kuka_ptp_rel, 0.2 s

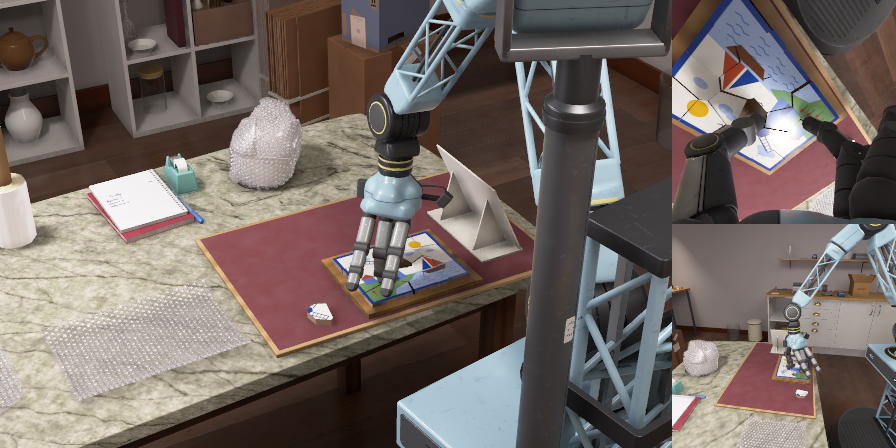R joints 26 25 20 124 -2 39 -132, 555 -49 810, -9 13 -99, -58 80 16, 52, tips 0 -39 176, 30 125 157, 0 36 178, -30 122 160. Torso joints 372. Base. Camera -690 913 1878, 70 -48 -53, -57 -82 -2

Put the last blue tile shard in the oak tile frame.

PTP_REL {A1 0.06, A2 -1.17, A3 0.18, A4 -0.22, A5 0.24, A6 1.39, A7 0.29}
GRIP(48.6)
SET_index({index_x 0.0, index_y 0.8, index_z -1.3})
SET_ring({ring_x 0.0, ring_y 0.9, ring_z -1.0})
